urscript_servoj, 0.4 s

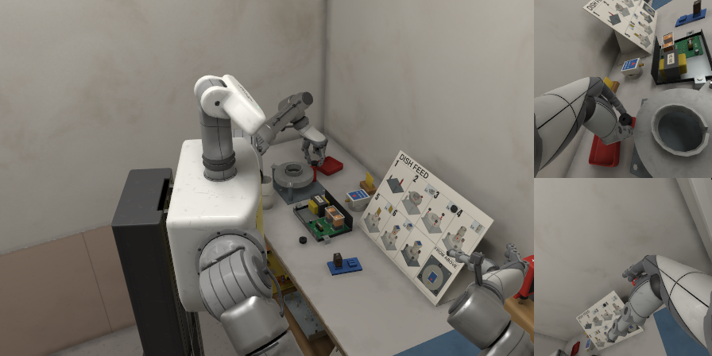R joints 29 42 -5 110 -97 57 -116, 578 -105 436, -7 97 -24, 99 4 -12, 104, tips 9 -10 133, 25 112 135, 7 113 135, -11 113 131. L joints 0 58 40 55 78 -91 -79, 338 814 93, 0 0 -100, -86 51 0, 14, tips 15 -30 134, 17 -71 135, 7 -48 67, -11 -46 60. Torso joints 810. Base. Camera 145 -897 1165, 0 83 -55, 100 -3 -4
servoj([0.5114, 0.7272, -0.0853, 1.9255, -1.6864, 0.9957, -2.0210]) # right
rq_move(0) # right
set_thumb([0.009, -0.010, 0.133]) # right
set_index([0.025, 0.112, 0.135]) # right
set_middle([0.007, 0.113, 0.135]) # right
set_ring([-0.011, 0.113, 0.131]) # right
servoj([0.0021, 1.0162, 0.6983, 0.9524, 1.3586, -1.5966, -1.3729]) # left
rq_move(221) # left
set_thumb([0.015, -0.030, 0.134]) # left
set_index([0.017, -0.071, 0.135]) # left
set_middle([0.007, -0.048, 0.067]) # left
set_ring([-0.011, -0.046, 0.060]) # left
set_torso([0.810])
set_base([0.000, 0.000, 0.0000])

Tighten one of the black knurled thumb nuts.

servoj([0.5123, 0.7261, -0.0865, 1.9224, -1.6862, 0.9956, -2.0232]) # right
servoj([-0.1289, 0.7559, 0.8343, 1.4319, 0.9382, -1.3314, -0.5113]) # left
rq_move(210) # left
set_thumb([0.014, -0.026, 0.134]) # left
set_index([0.017, -0.074, 0.135]) # left
set_middle([0.007, -0.048, 0.068]) # left
set_base([0.000, 0.000, 0.0001])
